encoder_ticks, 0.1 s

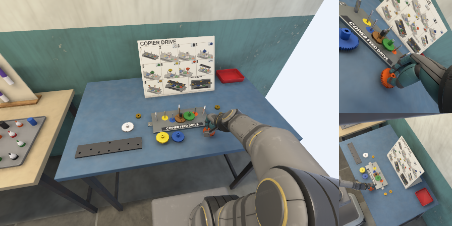R joints 6 -15 -18 141 30 18 -49, 391 -94 41, 5 -3 -100, 100 -3 5, 11, tips 13 26 104, 20 48 105, 5 50 105. Torso joints 442. Base. Head -9 47. Camera 18 146 574, 68 -11 -73, -16 -99 0
2111,1880,1846,3655,2392,2248,1487,11,13,26,104,20,48,105,5,50,105,442,0,0,2048,1943,2579

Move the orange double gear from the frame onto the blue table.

2128,1871,1864,3647,2370,2264,1513,19,13,20,104,20,56,105,5,56,105,442,0,0,2048,1943,2579
